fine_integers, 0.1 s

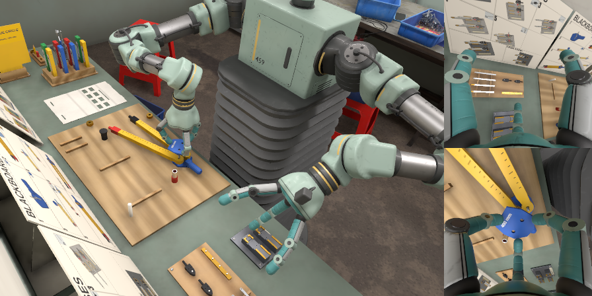R 375 -63 886, 0 -2 -100, -60 80 -2, 54, tips 0 -35 139, 30 17 140, -30 18 140. L 517 341 1039, 78 -25 -57, 32 -63 71, 142, tips 0 82 147, 71 -41 147, -71 -41 147. Base. Camera 855 556 1586, -54 -51 -67, -74 66 10
37456,-6346,88600,9978,-29732,382,5358,0,-3529,13897,2981,1702,13963,-2991,1769,13984,51735,34076,103887,22044,8524,9621,14210,0,8200,14657,7109,-4103,14653,-7109,-4104,14653,0,0,0

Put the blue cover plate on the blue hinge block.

36594,-6831,87648,3445,-31199,131,3823,0,-2680,13572,2032,1160,13566,-2043,1127,13586,51740,34060,103913,22044,8519,9638,14210,0,8202,14656,7111,-4104,14652,-7110,-4105,14652,-8,2,0
